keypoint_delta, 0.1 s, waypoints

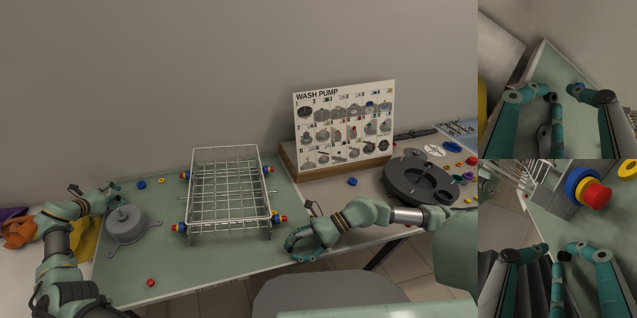R 150 686 316, -84 50 -22, 49 86 13, 33, tips 0 -25 147, 22 13 147, -21 12 147. L -481 686 526, 18 61 77, 15 -79 60, 33, tips 0 25 146, 21 -12 146, -21 -13 146. Base. Camera 1571, -1 69 72, 100 2 0

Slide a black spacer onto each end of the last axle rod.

R499501500503506501498496499t500504500i496498500m504498500 L498501500502503497504495504t500496500i497502500m503502500 B500500500
